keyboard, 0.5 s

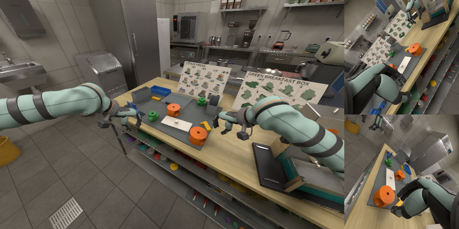R 194 346 335, -3 99 14, -47 -13 87, 24, tips 13 21 105, 18 57 105, 4 58 105. L -166 343 347, 0 100 1, -73 1 -68, 24, tips 13 -21 104, 18 -58 105, 4 -57 106. Base. Camera 550, 0 62 78, 100 1 0

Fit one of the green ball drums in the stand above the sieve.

R> a2 f2 w6 L> a2 f3 w6 B 104 36 3.3
